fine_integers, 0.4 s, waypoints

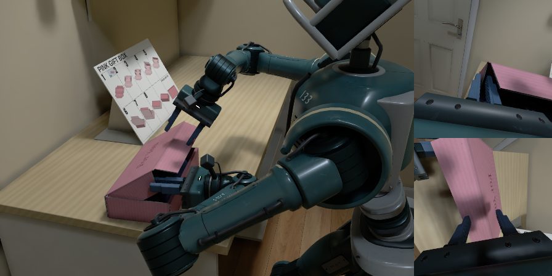R 447 -32 972, 53 6 -85, 84 9 53, 57. L 442 127 911, 99 13 -4, 14 -99 3, 12. Base. Camera 42 874 1441, 31 -84 -44, -94 -33 -2
44688,-3160,97227,18054,20232,5860,5661,44206,12731,91103,-22110,-1826,-21198,1221,0,0,0

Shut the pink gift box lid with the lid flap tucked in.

44673,-3134,97012,18055,20227,5862,5662,41878,14489,91219,-21418,-1289,-20364,1221,0,2,0
